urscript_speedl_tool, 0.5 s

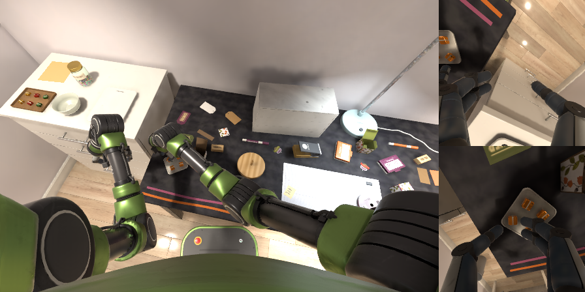R -240 815 386, 1 100 0, 90 0 -43, 29, tips 0 -24 145, 12 23 147, -12 23 147. L -418 744 329, 0 100 1, -95 1 -31, 65, tips 0 42 142, 12 -41 142, -12 -41 143. Base. Head 0 62. Camera 874, 0 88 47, 100 0 0

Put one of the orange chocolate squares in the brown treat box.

speedl(in_tool([-0.003, 0.003, 0.066, 0.00, 0.00, 0.04]), a=5) # right
rq_move(196) # right
set_thumb([0.000, 0.000, 0.000]) # right
set_index([0.000, 0.000, 0.000]) # right
set_middle([0.000, 0.000, 0.000]) # right
speedl(in_tool([0.000, 0.000, 0.000, 0.00, 0.00, 0.00]), a=5) # left
rq_move(123) # left
set_thumb([0.000, 0.000, 0.000]) # left
set_index([0.000, 0.000, 0.000]) # left
set_middle([0.000, 0.000, 0.000]) # left
set_base([0.000, 0.000, 0.000])
set_head([0.00, 0.00])
